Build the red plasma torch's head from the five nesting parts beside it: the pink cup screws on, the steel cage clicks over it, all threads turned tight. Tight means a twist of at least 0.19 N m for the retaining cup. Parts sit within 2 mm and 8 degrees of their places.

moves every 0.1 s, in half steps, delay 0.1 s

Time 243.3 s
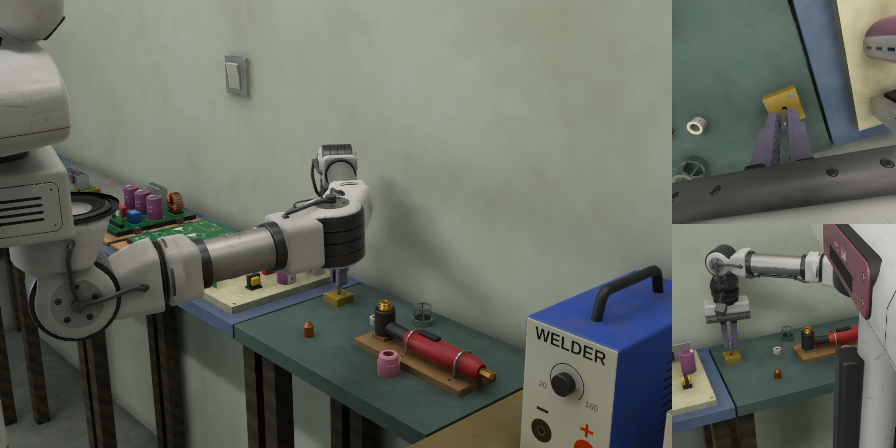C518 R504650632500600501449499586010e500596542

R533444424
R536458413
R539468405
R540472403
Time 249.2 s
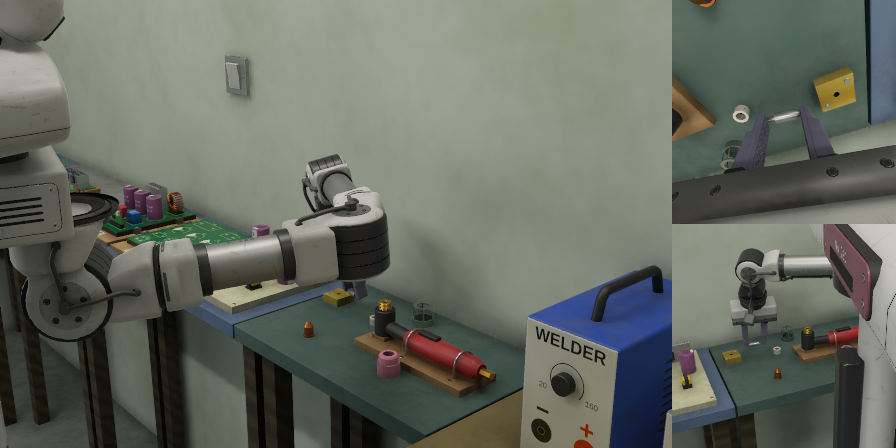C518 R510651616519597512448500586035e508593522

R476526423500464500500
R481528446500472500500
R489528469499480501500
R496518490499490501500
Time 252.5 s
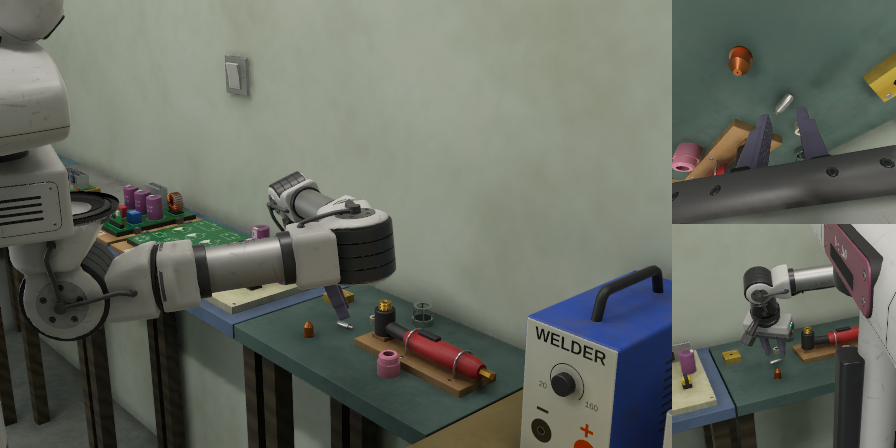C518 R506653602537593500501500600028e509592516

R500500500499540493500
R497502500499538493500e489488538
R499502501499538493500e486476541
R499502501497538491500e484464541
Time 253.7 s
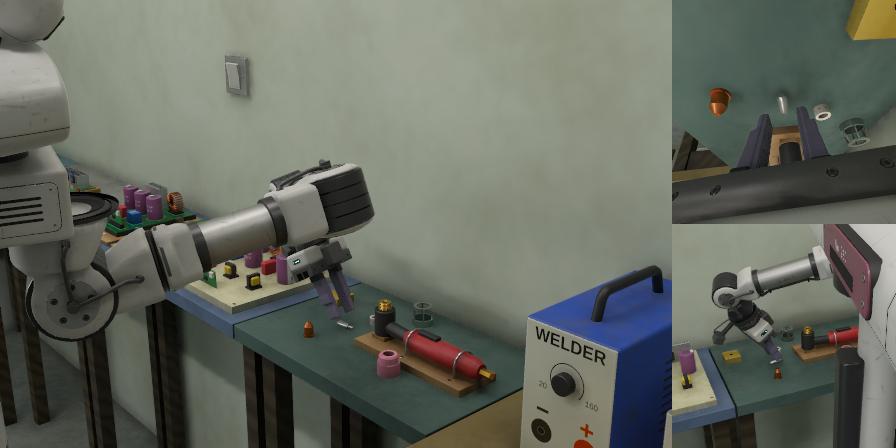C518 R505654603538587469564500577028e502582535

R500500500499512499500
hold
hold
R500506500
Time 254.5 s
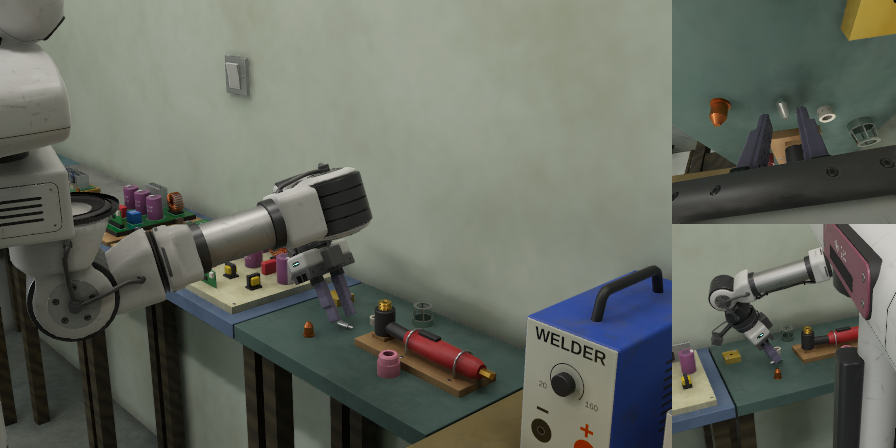C518 R505656603535587465570500571028e501584537

R500514500500500500480
R500512500
R500506500
hold
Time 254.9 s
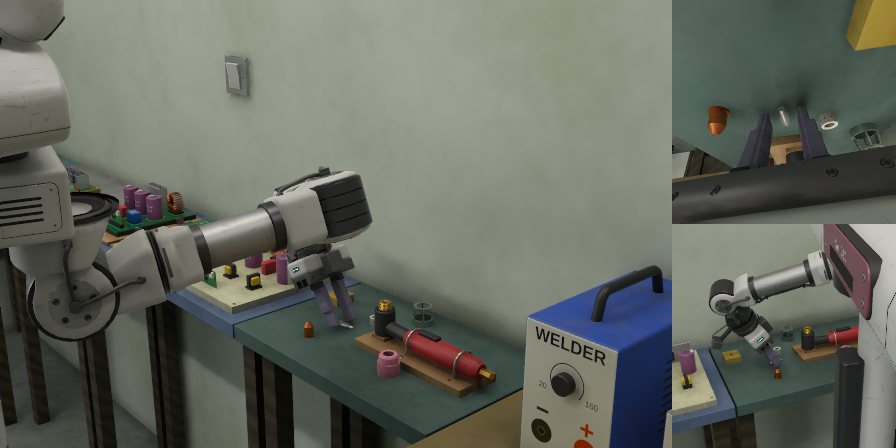C518 R505659603536587465570500571028e501585538

hold
hold
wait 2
Re494478503
Re484452512
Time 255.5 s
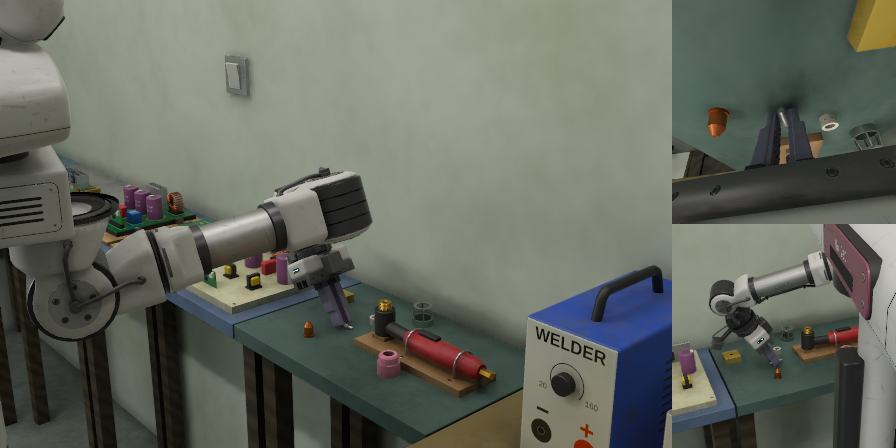C518 R505659603535587465570500571010e501585538

Re474432519
Re467426523
R500500500e463428525
Re458434526
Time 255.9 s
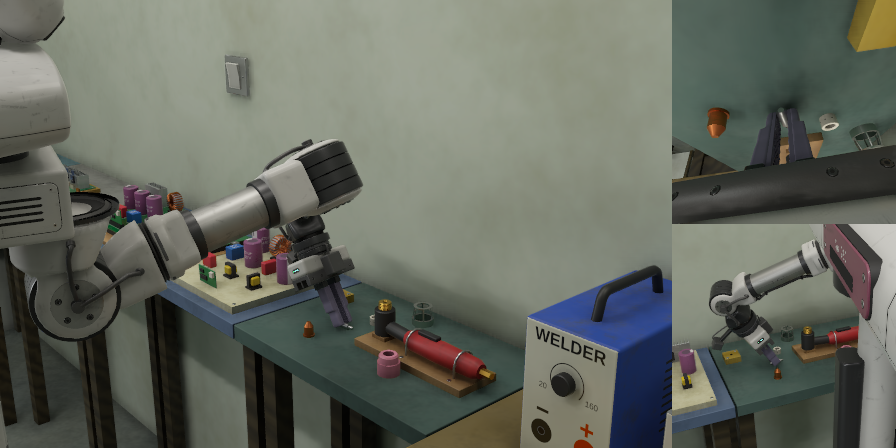C518 R505659603536586465570500571010e497573541

Re454438527
R500502500e453446529
R500500500e457456525
Re473474515
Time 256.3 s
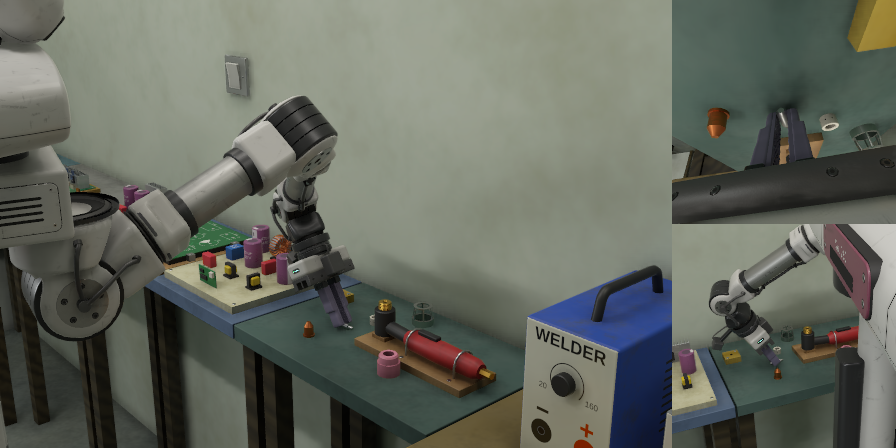C518 R505659603536587465570500571010e488561547

hold
hold
hold
R500488500501500501500e510500487
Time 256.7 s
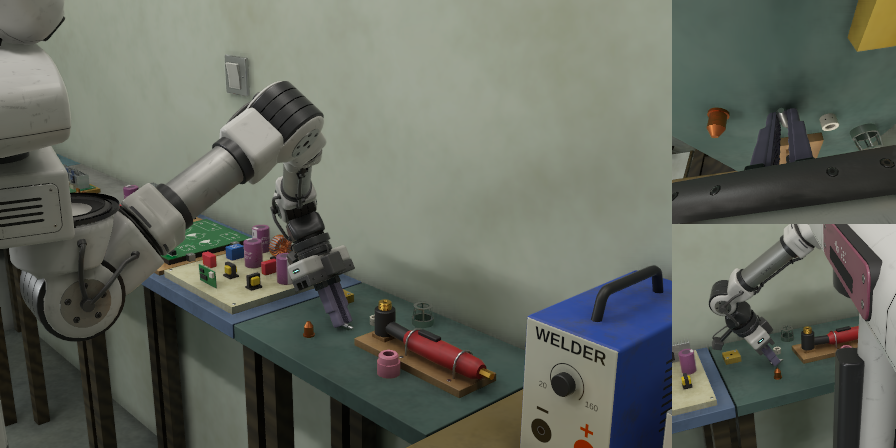C518 R505659603536587465570500571010e484557549

R499474501506502506500e522502471
R500466500514502514500e539502443
R501466499522500523500e553510419
R504464496526500527500e559518405
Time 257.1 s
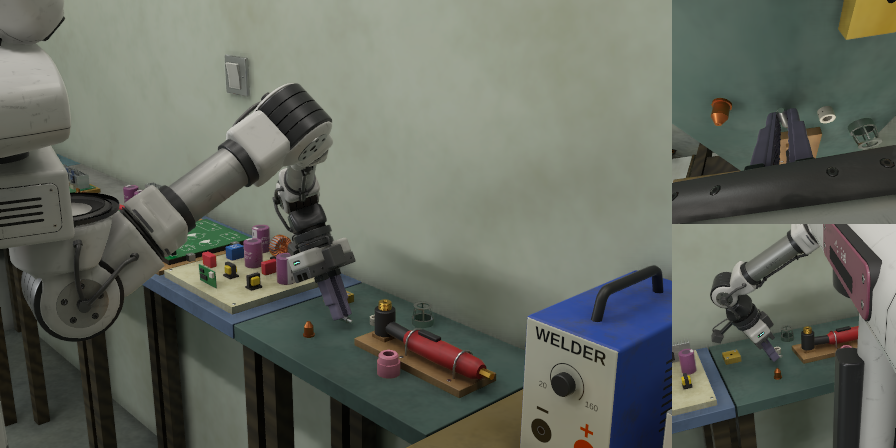C518 R505655603531590469571500571010e488557543

R504466496528500529500e557532404
R506466494528500529500e554544404
R507468493528500529500e550558405
R510468490528500529500e543562409
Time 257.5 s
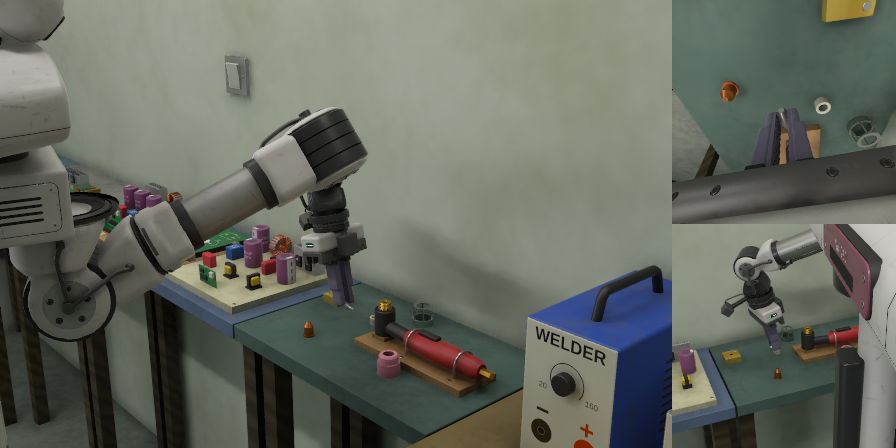C518 R506647602513598487571500571010e500563523

R512470489529500530500
R514472486529502530500
R516474485528502529500
R519476482528500529500
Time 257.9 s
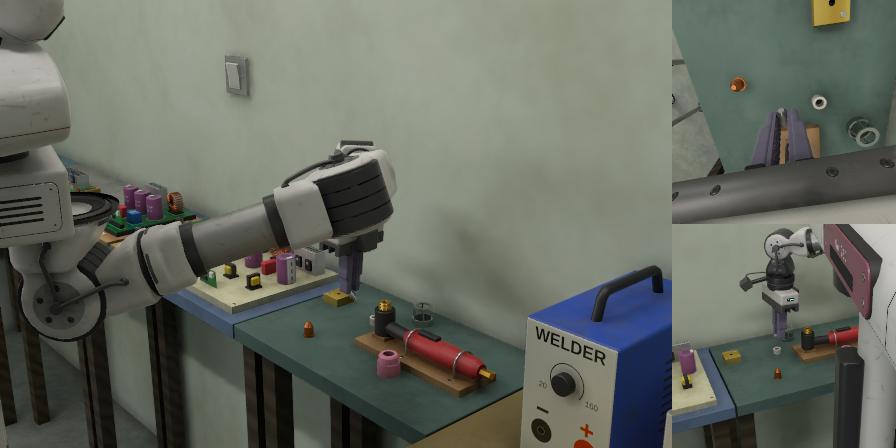C518 R508641600492599508571500571010e507574505

R520480481528500529500
R522482479528500529500
R520484481528500529500
R522486479529500527500
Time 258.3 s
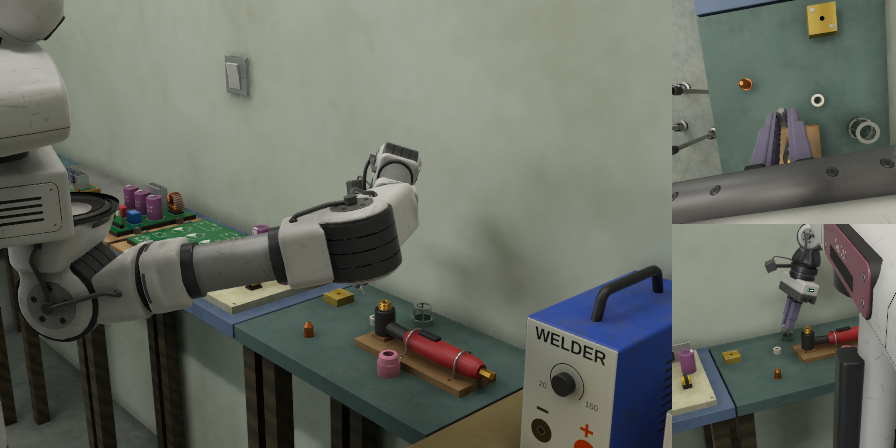C518 R512637596472592527571501571010e509584492

R523486478528500529500
R523486478528500529500
R523488478528500529500
R523492475528500529500
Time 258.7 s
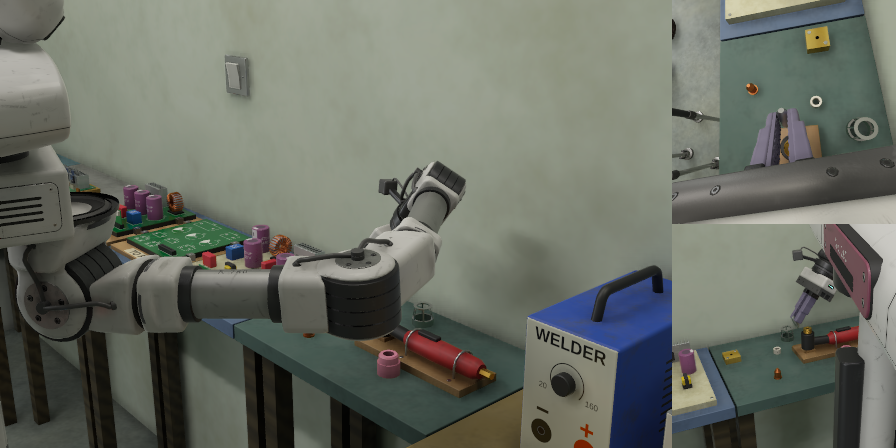C518 R517633591455577545571500571010e508597482

R523494478528500529500
R519504482525500526500
R513512488521500522500
R506510492512500513500
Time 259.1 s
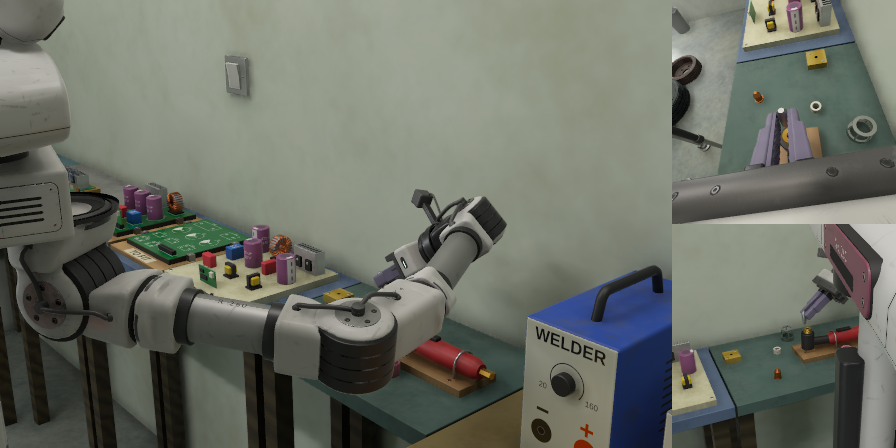C518 R521633586442557558571500571010e506610477

R503504497
hold
R499500501500500500500
R500500500
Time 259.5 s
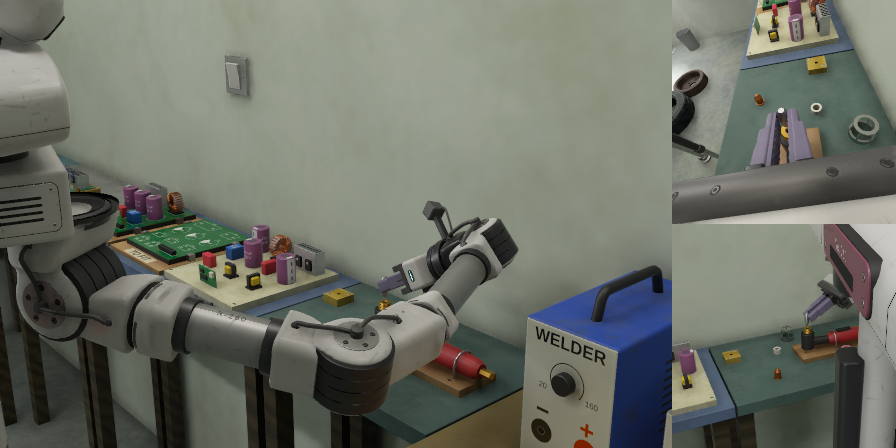C518 R522634585439550561571500571010e506615477

R501504499501502499500
R501508499500504497500
R500510500
R500510500500502500500
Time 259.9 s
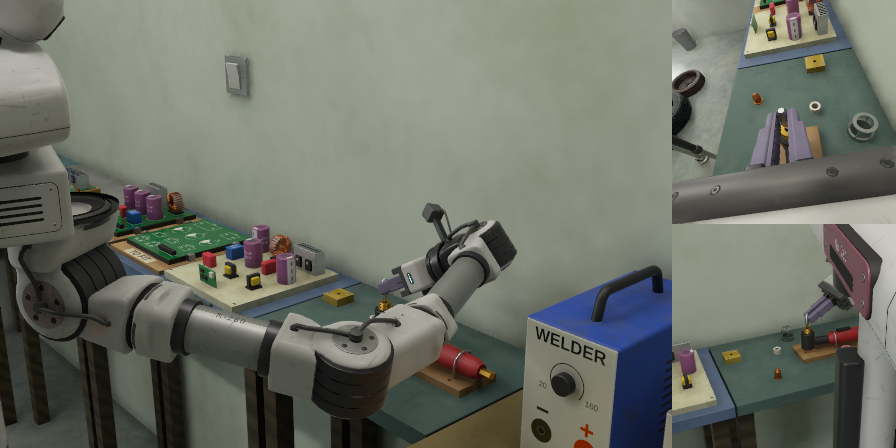C518 R522635585440551562572500569010e505615476

R500512500
R501512499
R500512500
R500510500
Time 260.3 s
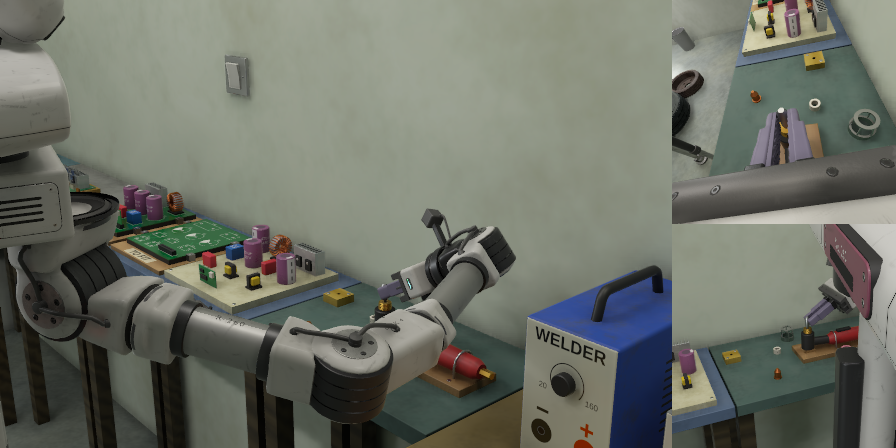C518 R523637585441550563572499569010e505617476

R500506500
hold
R500502500
hold
R500502500500500500518
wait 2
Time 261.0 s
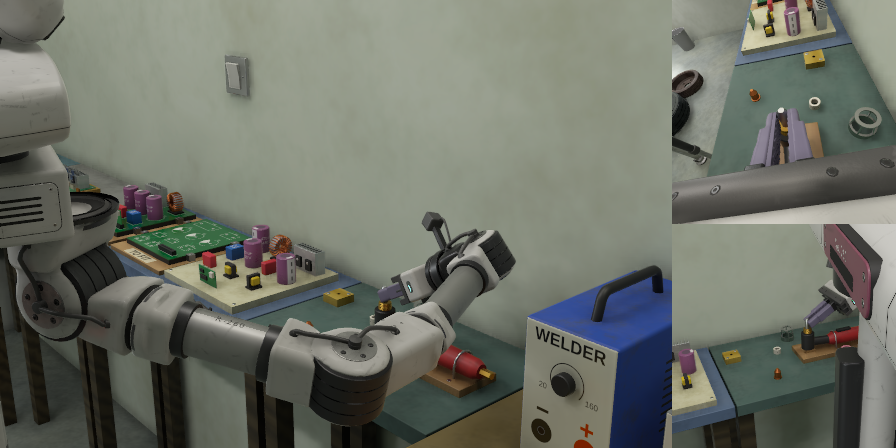C518 R522638585440550563572499569010e505617476

hold
hold
hold
hold
hold
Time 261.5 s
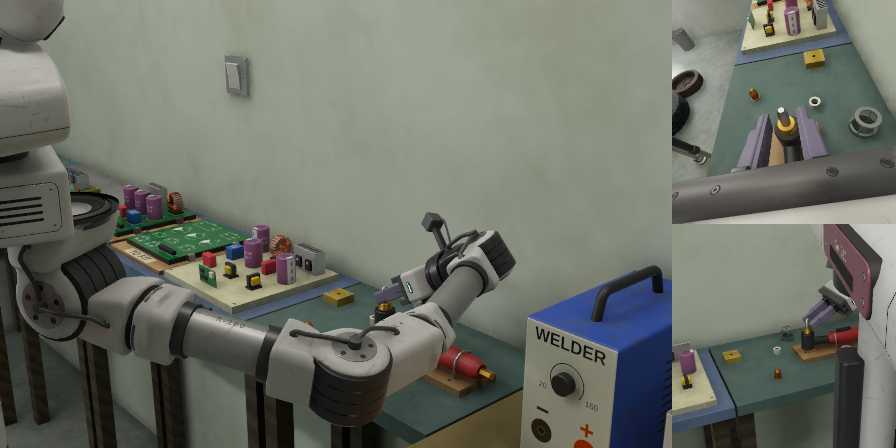C518 R522638585441550563572499569028e505618476

R500482500500500500509
R500464500499500499500
R500450503490498490500
R498450510482496481500
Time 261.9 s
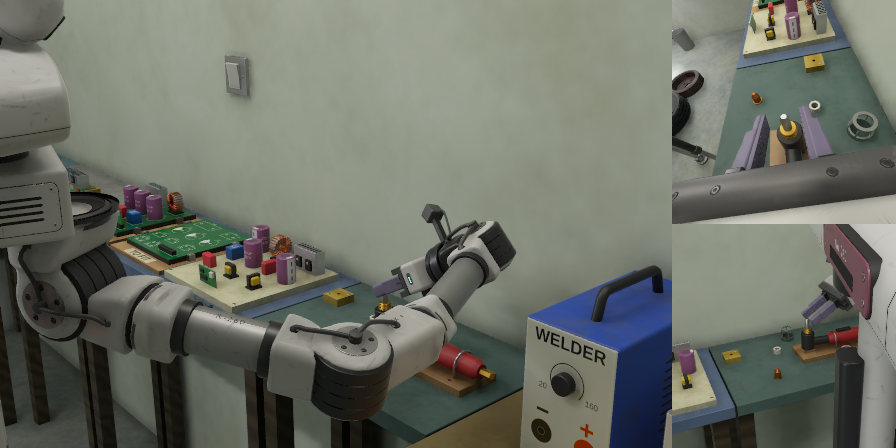C518 R523634585441551562572500569037e505616476

R495466524476494475500
R492490538474494473500e517420547
R492514544472494471500
R493528542472494471500
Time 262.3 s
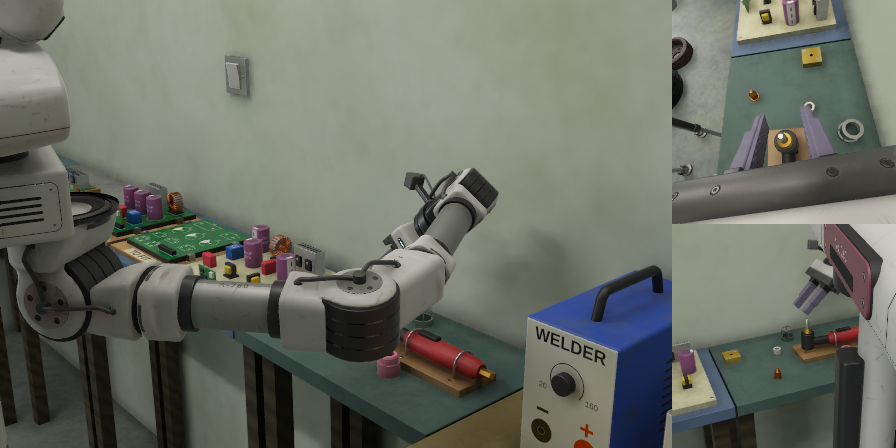C518 R522628591450571549569499572037e508601482

R495538538474494473500
R496540537475494471500
R496542534475494471500
R495544532475494468500
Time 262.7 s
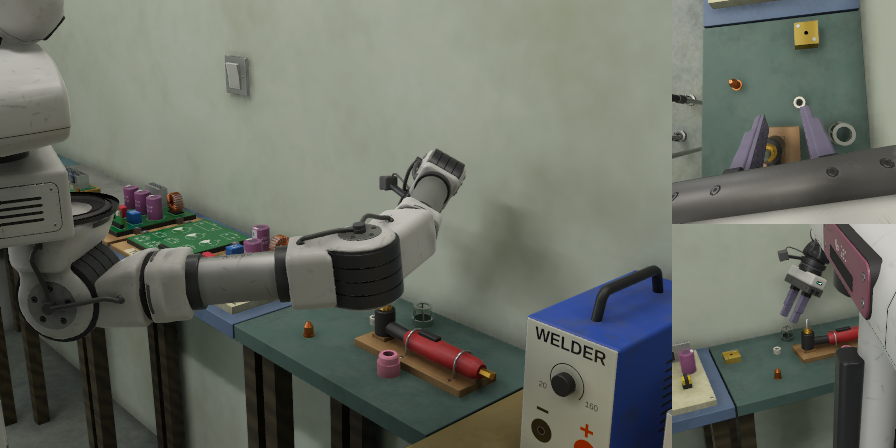C518 R521636599464587532566500575037e510591494

R495548527475494468500
R495548524475494468500
R498550518477494470500
R498550516477494470500
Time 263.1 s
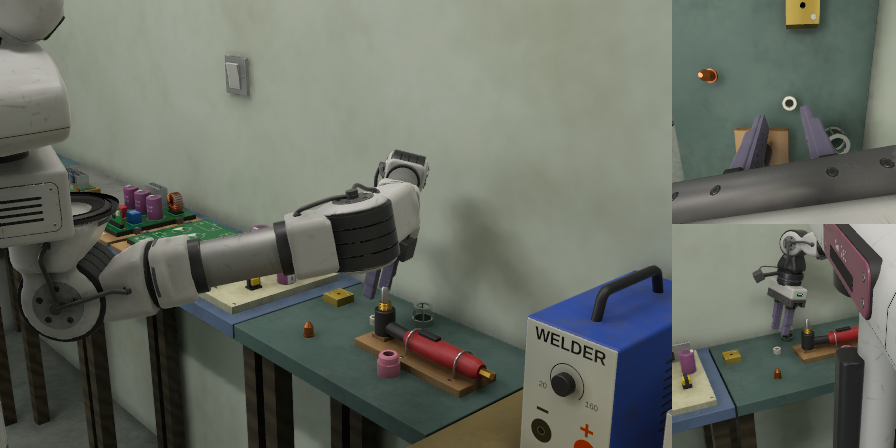C518 R520646604483598514562499578037e509584507

R500546508479494473500
R498536504485496478500
R500520500492498489500
hold
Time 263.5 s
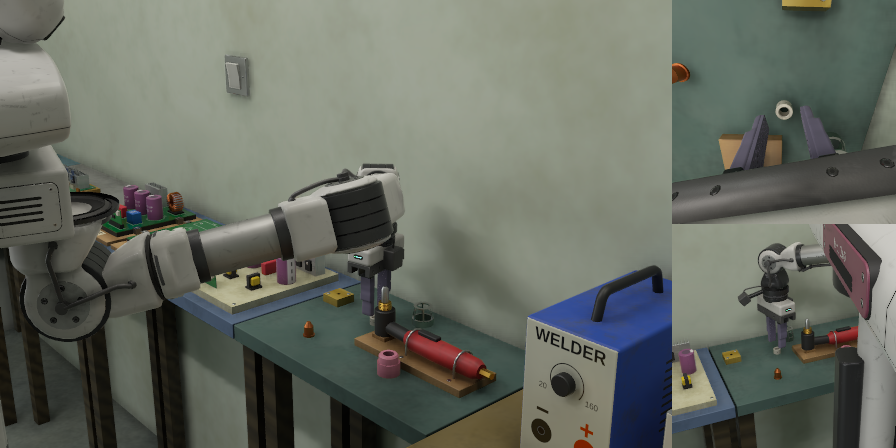C518 R520654606500600501560499580037e507581517

R500500500
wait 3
R499512501
R499522501
R499524501
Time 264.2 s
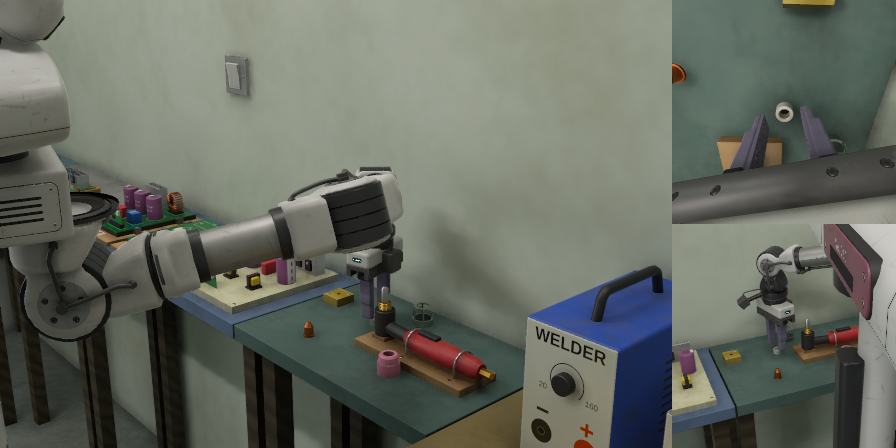C518 R519656606500600500559500580037e507582518

R500518500500500500480
R500510500
R500506500
hold
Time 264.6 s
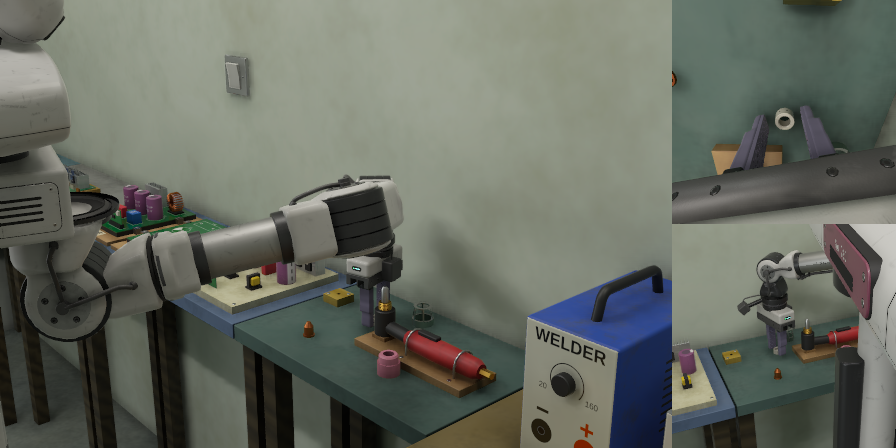C518 R519659606500600500559500580037e507584518

hold
hold
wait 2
R500486500500496500500
R501466499500492500500
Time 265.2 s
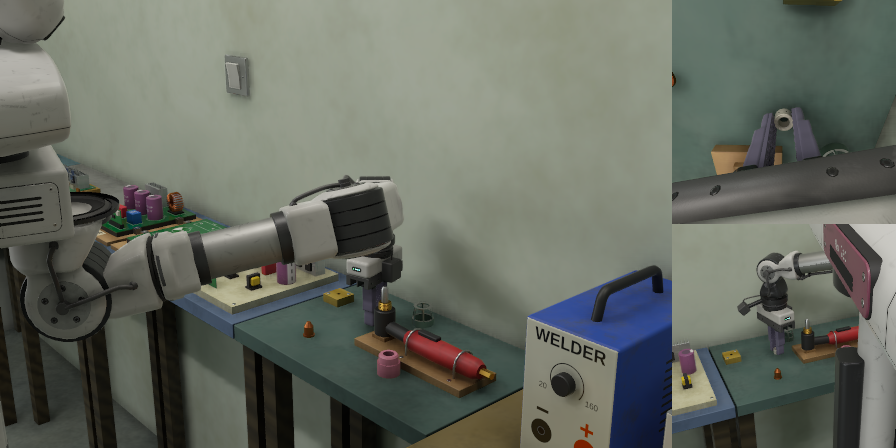C518 R519659606500600500559500581019e507584518

R502438493500486500500
R502416484500478500500
R505406470500472500500
R507408458500472500500
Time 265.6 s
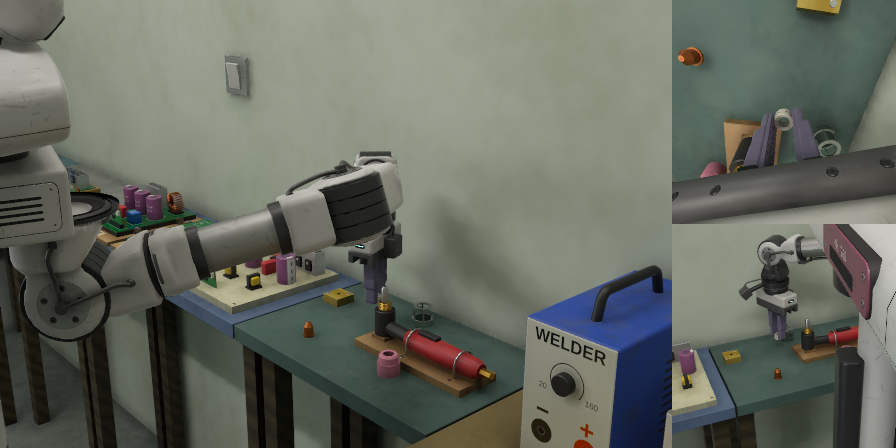C518 R520646604500600501549499587019e507579516

R508414445500472500500
R510426438500472500500
R511454434500474500500
R510486438497476500500
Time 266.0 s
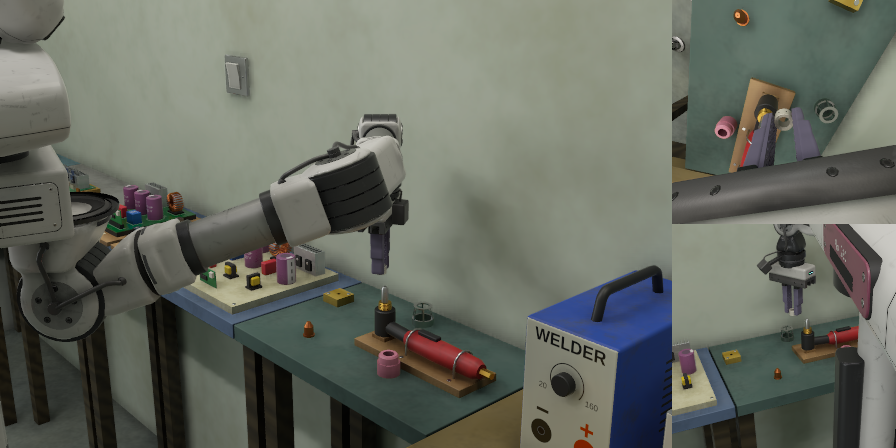C518 R521629593500600501530499595019e506570505

R505512459497482500500
R502522484499488501500
R500518497
hold
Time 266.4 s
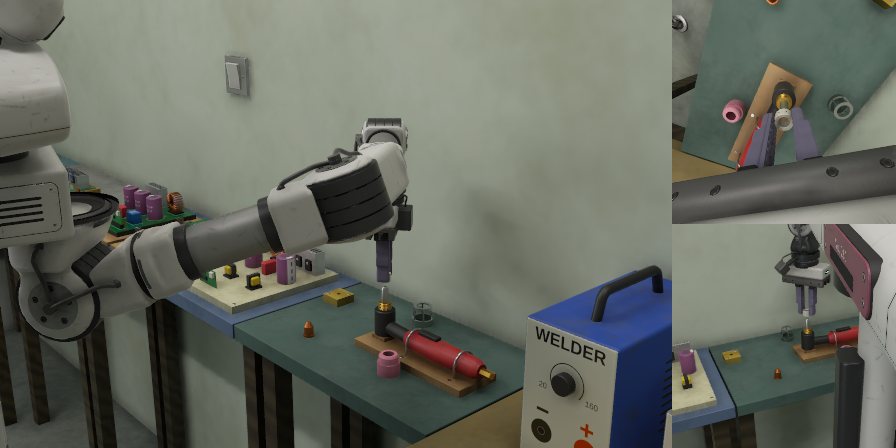C518 R522631585500600500519500598019e506570497

R500502500
hold
hold
R500506500
R500512500
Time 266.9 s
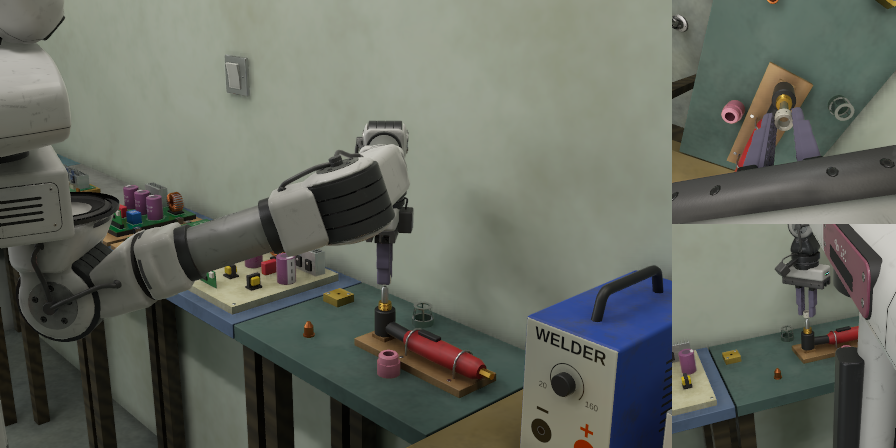C518 R522632585500600500519500598019e506571497

R500518500
R500522500
R500526500
R500526500
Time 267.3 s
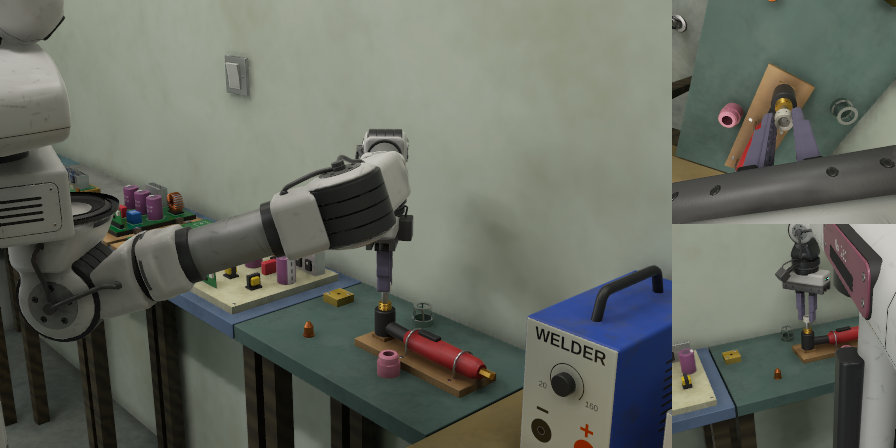C518 R522636585500600500519500598019e506573497

R500520500
R500516500500500500518
R500510500
R500506500
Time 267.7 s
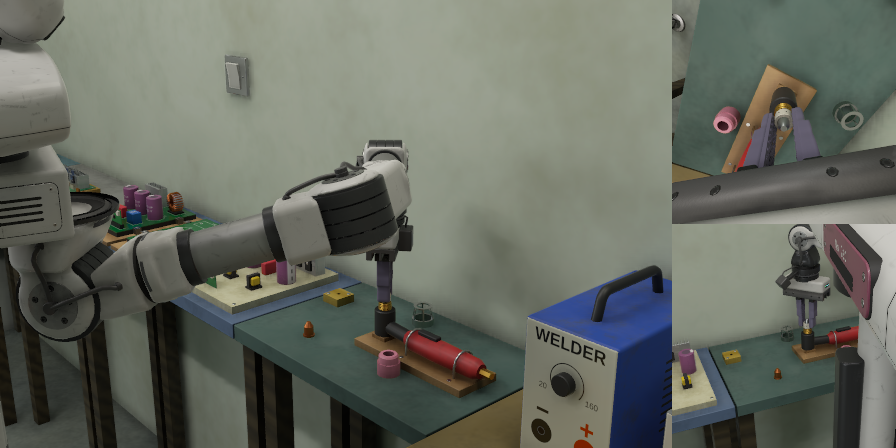C518 R522640586500600500519500598020e507575497

hold
hold
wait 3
R500486500
R499468499500498500500
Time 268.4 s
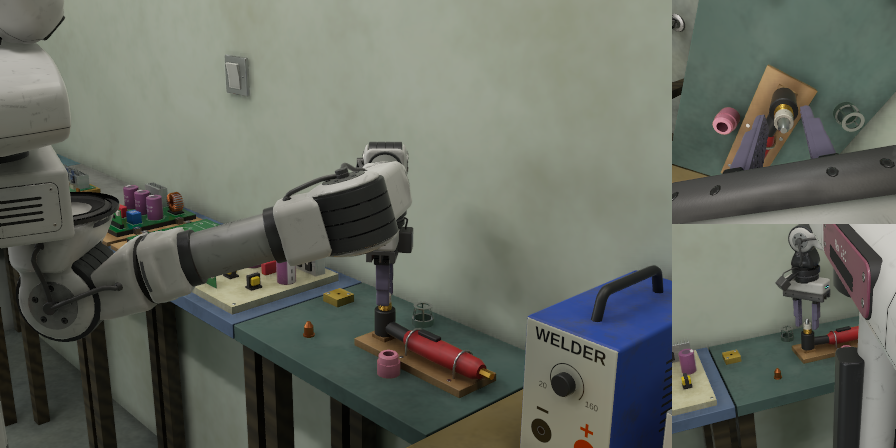C518 R522640585500600500519500598037e507575497

R491442503501488499500
R479432507501478499500
R454460513500470500500e491474508
R432504521499466501500
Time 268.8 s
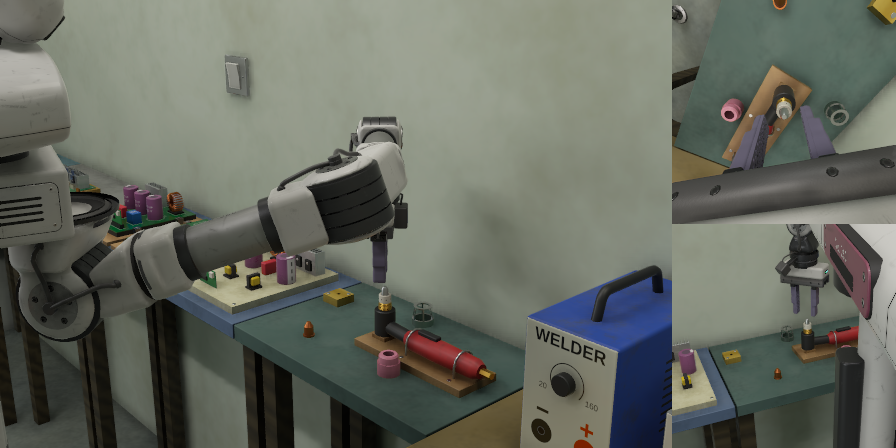C518 R519629586501600501509499600037e506571497

R425538522500464500500
R429554521500464500500
R433562520500464500500
R434562521500464500500
